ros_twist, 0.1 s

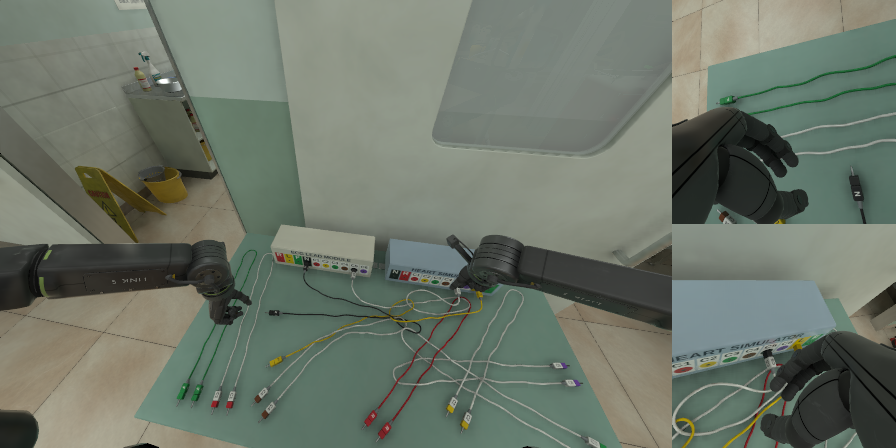R 432 -311 173, 1 30 -95, 49 -83 -26, 19, tips 12 23 104, 20 55 105, 5 55 105, -9 34 55, -18 33 50. L 385 239 139, 20 -47 -86, 42 -75 51, 19, tips 13 -23 104, 20 -55 105, 5 -55 105, -8 -34 55, -18 -33 50. Base. Camera 134 0 694, 70 0 -71, 1 -100 0

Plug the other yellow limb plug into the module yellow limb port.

right_twist: {linear: {x: 0.000, y: 0.000, z: 0.000}, angular: {x: 0.00, y: 0.00, z: 0.00}}
right_gripper: {position: 0.019}
right_thumb: {thumb_x: 0.000, thumb_y: 0.000, thumb_z: 0.000}
right_index: {index_x: 0.000, index_y: 0.000, index_z: 0.000}
right_middle: {middle_x: 0.000, middle_y: 0.000, middle_z: 0.000}
right_ring: {ring_x: 0.000, ring_y: 0.000, ring_z: 0.000}
right_little: {little_x: 0.000, little_y: 0.000, little_z: 0.000}
left_twist: {linear: {x: -0.035, y: -0.053, z: -0.026}, angular: {x: 0.00, y: 0.23, z: 0.64}}
left_gripper: {position: 0.020}
left_thumb: {thumb_x: 0.000, thumb_y: 0.000, thumb_z: 0.000}
left_index: {index_x: 0.000, index_y: 0.000, index_z: 0.000}
left_middle: {middle_x: 0.000, middle_y: 0.000, middle_z: 0.000}
left_ring: {ring_x: 0.000, ring_y: 0.000, ring_z: 0.000}
left_little: {little_x: 0.000, little_y: 0.000, little_z: 0.000}
cmd_vel: {linear: {x: 0.000, y: 0.000}, angular: {z: 0.00}}
